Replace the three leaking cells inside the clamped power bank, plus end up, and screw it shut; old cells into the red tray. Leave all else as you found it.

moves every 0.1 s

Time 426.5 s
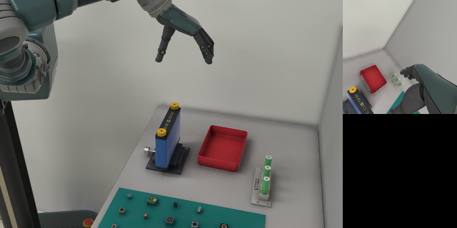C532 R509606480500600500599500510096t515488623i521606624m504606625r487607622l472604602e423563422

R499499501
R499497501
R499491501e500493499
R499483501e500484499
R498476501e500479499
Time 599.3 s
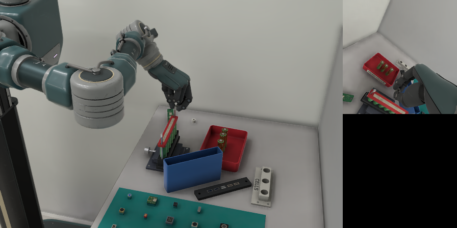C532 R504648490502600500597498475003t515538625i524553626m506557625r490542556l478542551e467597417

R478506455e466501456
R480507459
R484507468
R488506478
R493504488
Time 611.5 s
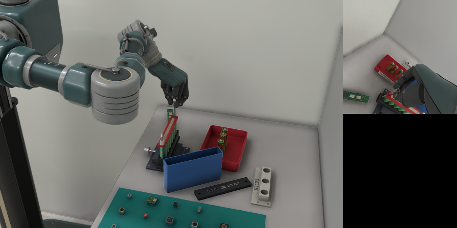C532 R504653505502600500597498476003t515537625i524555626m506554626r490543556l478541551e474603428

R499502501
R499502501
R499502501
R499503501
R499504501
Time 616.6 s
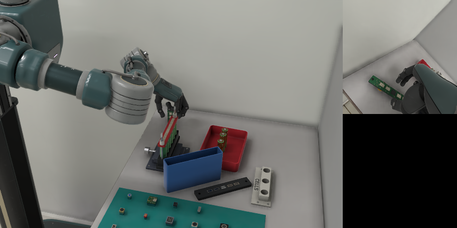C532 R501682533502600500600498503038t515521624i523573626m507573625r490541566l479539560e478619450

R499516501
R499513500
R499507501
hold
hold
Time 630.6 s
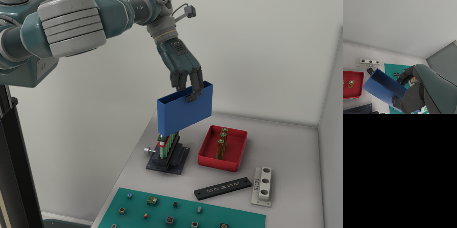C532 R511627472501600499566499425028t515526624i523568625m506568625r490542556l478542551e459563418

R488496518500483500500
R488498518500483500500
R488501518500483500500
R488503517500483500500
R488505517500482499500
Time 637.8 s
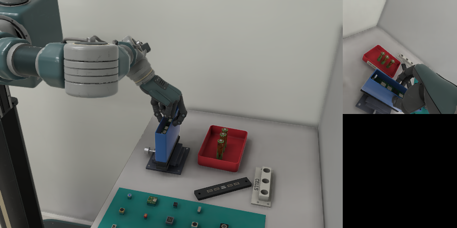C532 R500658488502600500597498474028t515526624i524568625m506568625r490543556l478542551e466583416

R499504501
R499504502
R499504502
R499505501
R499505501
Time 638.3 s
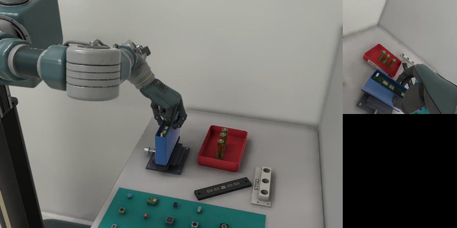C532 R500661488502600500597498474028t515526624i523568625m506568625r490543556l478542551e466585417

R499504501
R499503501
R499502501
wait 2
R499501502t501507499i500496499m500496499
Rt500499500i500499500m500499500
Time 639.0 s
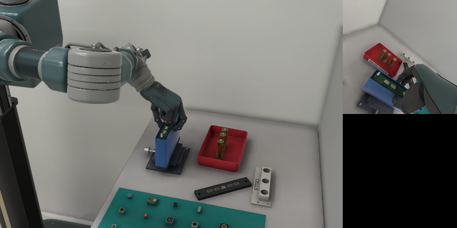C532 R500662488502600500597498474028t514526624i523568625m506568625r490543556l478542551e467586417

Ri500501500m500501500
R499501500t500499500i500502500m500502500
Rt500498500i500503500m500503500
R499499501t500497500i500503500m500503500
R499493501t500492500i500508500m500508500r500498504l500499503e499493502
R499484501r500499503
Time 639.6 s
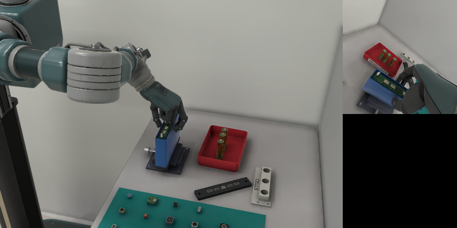C532 R500661488502600500597498474038t514521624i524573626m506574625r490542556l478541551e466585417

R500472501500501500500r500498507l501498506
R502466499500502500500r500499504
R510477492499507500500t501499500l500500503
R518494485499514500500r500500502l500500502e499496500
R523507481500517500500r500500502l500500502e501503500
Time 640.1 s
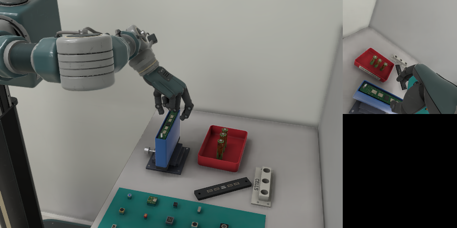C532 R504650484502600500593498463048t515516624i524578625m506579625r490541563l478540557e464579416

R524512480500518500500r500500502
R524513480500518500500r500500502
R524512481500518500500l501500501
R523512480499517500500
R523511480499517500500r500500501
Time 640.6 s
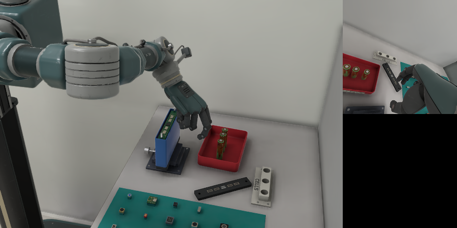C532 R517657473501600499576499435048t515516624i524578625m506579625r490541565l479539559e466584417

R523511480500518500500e506509507
R524512480500518499500e506507508
R524515480499518499500
R523519481499517500500
R522523482500516500500
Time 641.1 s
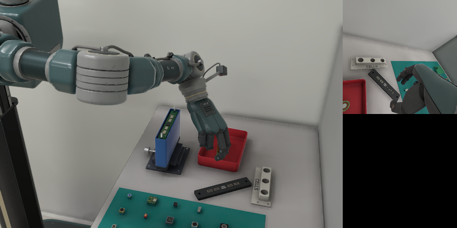C532 R530665461501600498551498414048t515516624i524578625m506579625r490540566l479539560e470590421

R520528483500515500500
R514533488500511500500
R508534494500506499500
R503527498499503499500e504516509
R500518500e502509506
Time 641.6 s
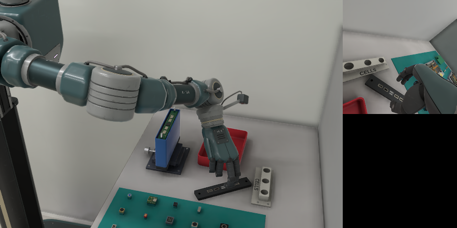C532 R537681455500600498535498406048t515516624i524578625m506579625r490540566l479539560e473601427

R499509501e501505503
hold
hold
hold
R499504501501499500500
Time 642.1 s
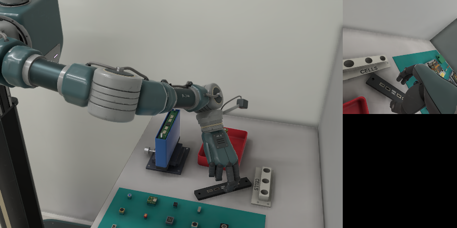C532 R537684455501600498535498406048t515516624i524578625m506579625r490540566l479539560e473602427

R499509501502499501500
R499512500
R500511501
R499509501
R499506501
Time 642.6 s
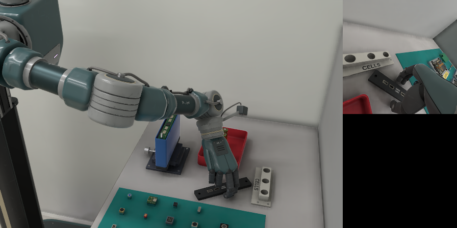C532 R537689455499600500536500407048t515516624i524578625m506579625r490540566l479539560e473606428

R499503501
hold
hold
Rt500505500i500495500m500495500
Rt500511500i500489500m500489500
Rt500511500i500488500m500488500
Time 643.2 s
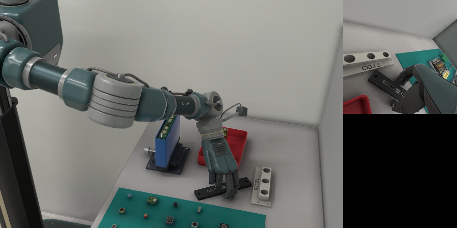C532 R538689455500600499536499407040t515520624i524576625m506574625r490540566l479539560e473606428

Rt500502500i500498500m500499500
Rt500507499i500497499m500499499r500500498l500500498
Rt501513497i499496499m500495498r500500497
R499501502t501514497i499493499m500494498l500500497
R499500501t501514496i499491498m500492497r500500497
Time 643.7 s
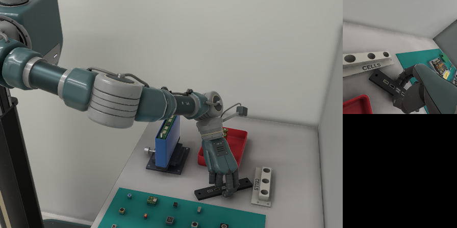C532 R538689455500600499536499407028t515527624i523570625m506570625r490540563l479539557e473606428

R498497501i499491498m500491497r500500497l501500498
R498493502l501501498
R499490502t501514496m500492498r500500497l501501498
R499490501l500500498
R499492501
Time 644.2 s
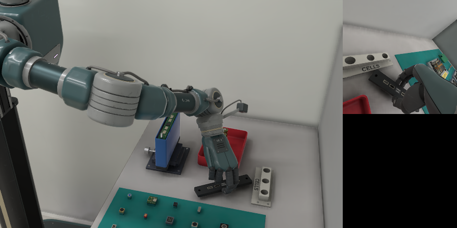C532 R537687455500600500536500407028t515527624i523569625m506569625r491540560l479540554e473604427

Rr500501497l500500498
hold
hold
R499492501r499501499l500501499
R498485502500498500500e499488497
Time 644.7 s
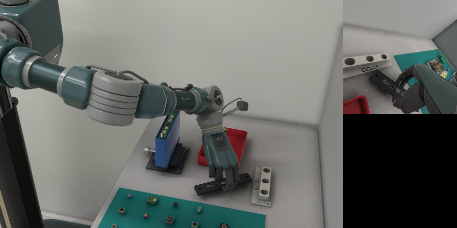C532 R537685455499600500536500407028t515527624i523569625m506569625r490541557l479540552e473603427

R495480506500495500500
R490480510499492500500r500501499l500501499
R486480515499488500500
R483480518499485501500
R481480520499483501500
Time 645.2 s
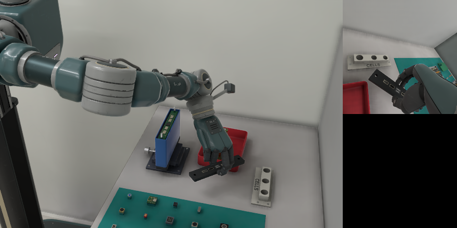C532 R532674461499600499552499415028t515527624i523569625m506569625r490543556l478542551e471595423

R481481521499483501500
R481481521499483501500e496484495
R481481520499482501500e496483496
R481481520499482501500
R481481520499483501500
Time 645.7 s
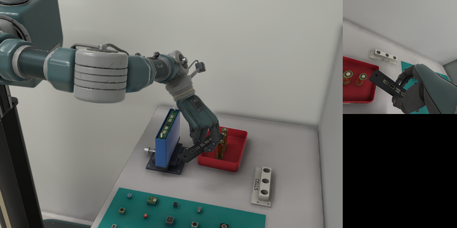C532 R522664471498600496577499436028t515527624i523569625m506569625r490543556l478542551e469587420

R481481520499483501500
R481481521499483501500
R482481520499483501500
R482483520499484501500e496486498
R484484517499486501500e497488501
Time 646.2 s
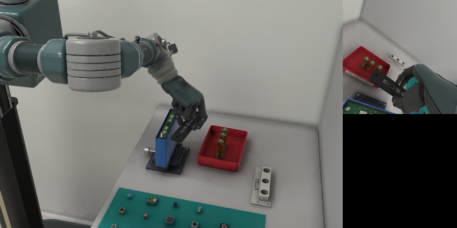C532 R513655482498600494593499463028t515527624i523569625m506569625r490543556l478542551e466580418

R487487515499488501500e497490499
R491491511500492501500
R493494507500495501500
hold
hold
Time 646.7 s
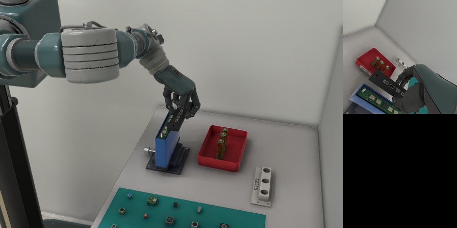C532 R508650486498600493597501476028t515527624i523569625m506569625r490543556l478542551e466577419

hold
R494500503
R488500504
R483500505
R482501506
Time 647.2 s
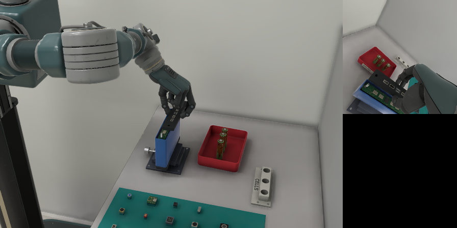C532 R504650487498600493597501476028t515527624i523569625m506569625r490543556l478542551e466577419

R484501505
R489501504
R494503503
R497505502
R499506501
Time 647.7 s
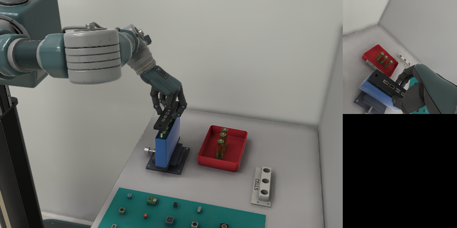C532 R499652489498600493597501476028t515527624i523569625m506569625r490543556l478542551e467578420

R499505501e501501502
R500503501500501500500e501500503
R500502501500502500500
R501502501500503500500
R501502500500503499500
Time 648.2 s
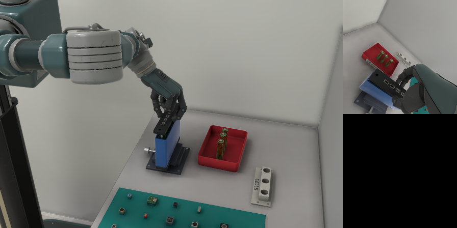C532 R500654488497600493596501473028t515527624i523569625m506569625r490543556l478542551e467578421

R500503500501501499500
R498504501502500499500
R498503501503499499500
R499502501502498499500
R500502500501497500500
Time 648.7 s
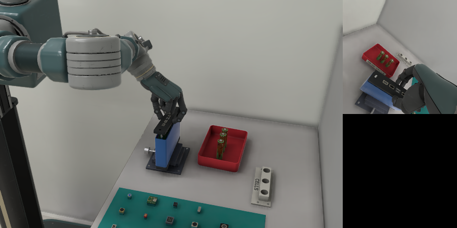C532 R500656488499600497596500474028t515527624i523569625m506569625r490543556l478542551e467580419

R500502500501497500500
R501502500501497500500
R501502500501497500500
R500504501501499500500t500515496i500493499m499493498
R499505501501501500500
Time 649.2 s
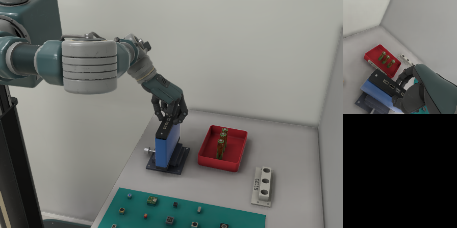C532 R500657488499600498598501478028t516527624i523569625m506568625r490543556l478542551e465581416

R498503502501502499500
R498502502501501499500
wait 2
Rt500511498i500495499m500494499
R500501502t500504499i500498499m500498499
R500501501t500499500i500501500m500501500
Rt500499500i500502500
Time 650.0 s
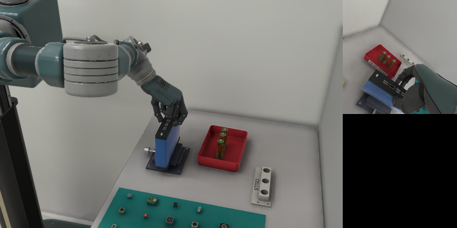C532 R500658488500600500597500476030t515525624i524570625m506569625r490543556l478542551e466582416

Rt500499500i500502500m500502500
R499499501t500498500i500503500m500503500
R499493501t500494500i500505500m500506500r500499502l500499501
R499484501t500494500i500505500r500497503
R499472503500499500500r500498506l501498505e494482499
R499466507500497500500r500499504l500499503e493477499
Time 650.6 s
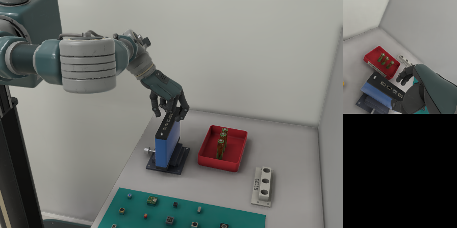C532 R500652488500600500597500477043t515519624i524576625m506576625r490540559l478541553e464578416

R500479520500491500500r500500503l501499506e501486508
R501499533500485500500r500501504
R502510539500483499500l501499504
R501512540500482499500t500499500
R500513540500482499500r500500502e514509521
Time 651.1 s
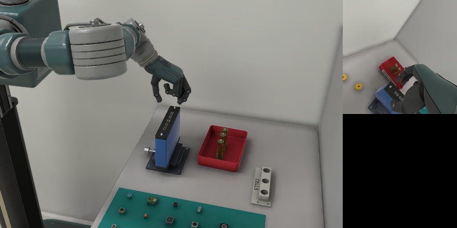C532 R501650504500600500600500502044t515518624i524576625m506576625r490541565l479539559e469577424

R500514539501482499500e513510522
R501520538501482499500e513515522
R502527535500483499500e513520521
R501539527500488499500e511528517
R500548517501493500500e508535512
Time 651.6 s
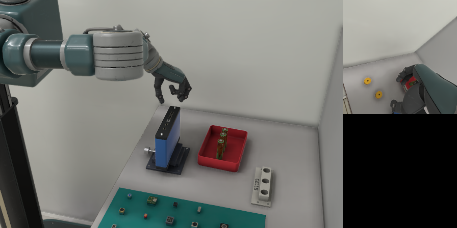C532 R502663522502600500595499532044t515517624i524576625m506576625r490541566l479539559e476586436

R499549508501496500500e506535508
R499543503e504530507
R499532502
R499522501
R499509501
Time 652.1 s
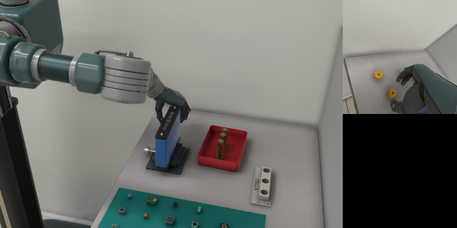C532 R502683525501600501594498535044t515517624i524576625m506576625r490541566l479539559e478600439

hold
hold
R500505500
R500512500e498515497
R500514501e497521497
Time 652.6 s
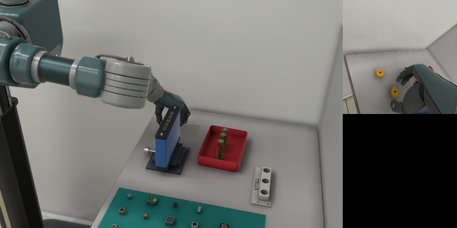C532 R502686525501600501594498535044t515517624i524576625m506576625r490541566l479539559e478604439

R500511501e497518497
R499506501e498510497
R499502501
hold
hold
Rt500505500i500495500m500495500
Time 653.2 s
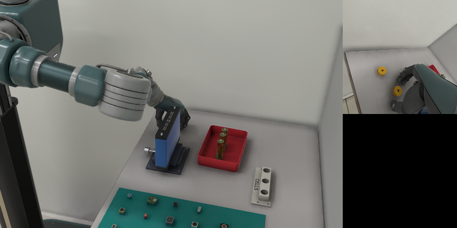C532 R502689525502600501594498535044t515517624i524576625m506576625r490541566l479539559e477609439

Rt500511500i500489500m500490500
Rt500511500i500489500m501489500
Rt500510500i500490500m501490500
Rt500502500i500495500m500496500
Rt500502500i500497500m500497500
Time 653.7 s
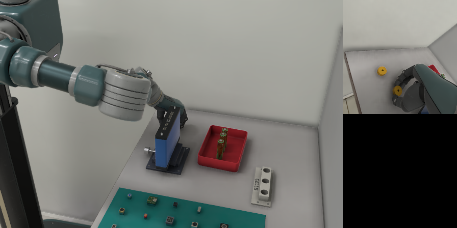C532 R502689525501600501594498535020t515529624i524563625m507564625r490541566l479539559e477609439

Rt501503499i499499499r500500499
Rt501511497i499496498m500496498r500500497l500500498
Rt502516495i498493498m499494497
Ri499493498r500500497l501500497
R499496500i499492498m500493498r500500497
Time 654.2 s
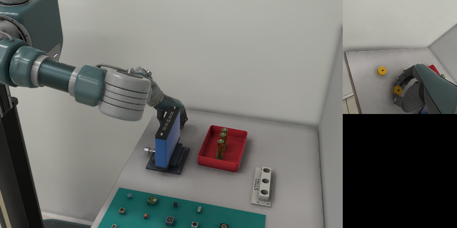C532 R502689525501600501594498535017t515531623i523563625m506562624r490541563l479539557e477609439

R499490500l501501497
R500480501t501513496r500500497
R500470501t501514496m499493497l500500498
R499461500r500500497l500500498e500472494
R499454498e499466492
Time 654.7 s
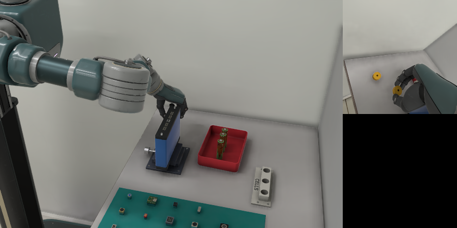C532 R502677524502600501594498535017t515531623i524563625m506562625r491540559l479539554e477601436

R498451494499499500500
R497452490499498500500r499501498l500501498e492464483
R497455482500498500500e487468477
R496461473500497500500e481474468
R495470464500496501500t500514496r500502499l500501499e475478459
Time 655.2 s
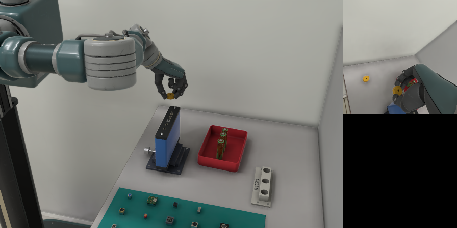C532 R501653516502600501592498538017t515531623i524563625m506562625r490541556l479541551e471584426

R494480457500495501500e469485455
R494488453500495500500
R494496452499494500500
R494502452499494501500
R494506453499495501500e458505461
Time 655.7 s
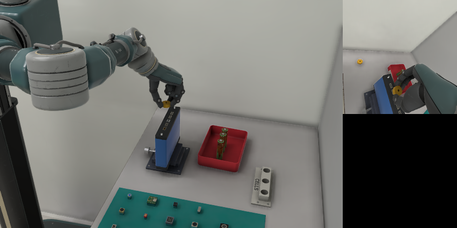C532 R498647491501600500588499547017t514531623i524563625m506562625r490543556l478541551e452581401

R494508456499496500500e459505467
R495509462499496500500e463507473
R496509472500496501500e472506482
R497507481
R498504490
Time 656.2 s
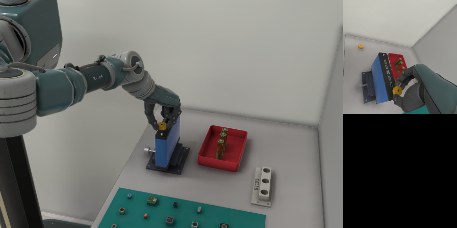C532 R496652472500600501585500553017t514531623i524563625m506562625r490543556l478541551e435584389

R499502497499500500500
hold
hold
hold
R499502501
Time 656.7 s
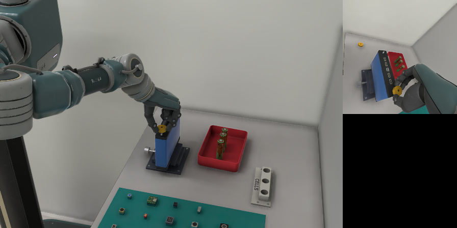C532 R496652471500600500585500553017t514531623i524563625m506562625r490543556l478541551e434584389

R499505501
R499506501
R500505501500502500500
R499503501500512500500
R499501501500525500500
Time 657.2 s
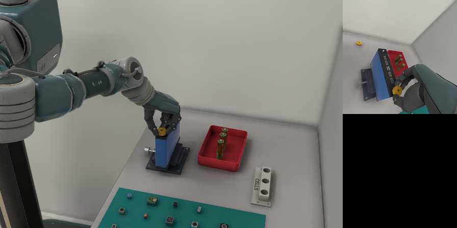C532 R495655471500600500588500547017t514531624i524563625m506562625r490543556l478541551e436586389

R499501501500538500500
R500501501500546500500e532503520
R500501501500550500500
R500501501499551501500e543501533
R500500501499552501500
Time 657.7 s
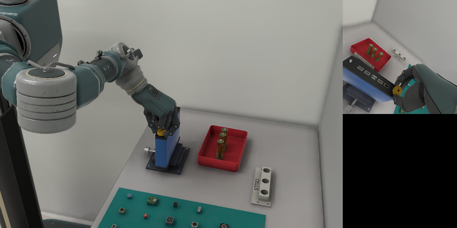C532 R496655471500600501595500467017t514530624i524562625m506561624r490543556l478541551e452588400

R500500501499552501500e538502539
R499500501499551501500e532484541
R499499501499551501500e526466545
R499499501499551501500e519458545
R499498501500549501500e512464539
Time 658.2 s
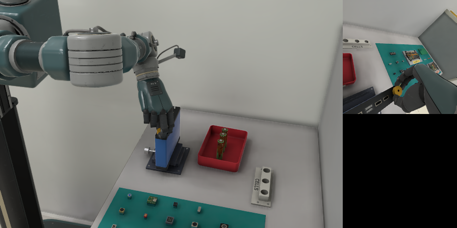C532 R496655471500600500529500404017t513530624i524562625m506561624r490543556l478541551e468577422

R499498501500538500500e506476526
R499498501500526500500e503487515
R497498502500519501500t503515496m500494498e499469526
R498498501500513500500e496462530
hold
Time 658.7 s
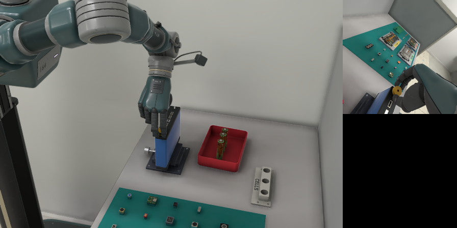C532 R496654471500600500481500402017t514530624i524562625m506562625r490543556l478541551e469562436

R499498501500501500500
R499498500i498491497
Rt501513496i498492498m500494498
R499500500t501506498i499497499m500498499
R499501500t500501500i501501500m500501500
R498502498t500499500i501502500
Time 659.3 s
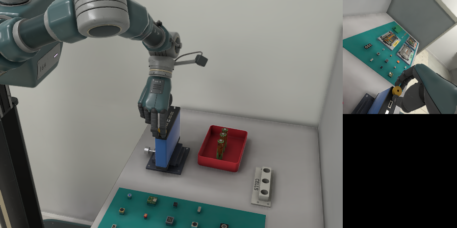C532 R496654471500600500480500402019t515529624i524563625m506562625r490543556l478541551e469561437

R498501496t500499500i500502500m500502500
R501501492500496500500t500499499i500503500m500503500e499509487
R506501488500492500500t500499499i500504500m500505500e498510484
R507501484500489500500t501498499i500507500m500508500r500498504l500499503
R505501481499488500500r500499504
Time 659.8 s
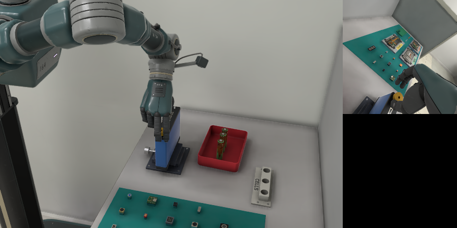C532 R498655466500600501489501401037t515516625i524568625m506568625r490542557l478541551e467563431

R500500482499487500500r500498507l501498506
R495500486499487500500t498509499l500499503
R490500494499487500500t494510499r500500504
R488501503500487500500t491507499r500500502l500500502
R490500512500487500500t492503500r500500502
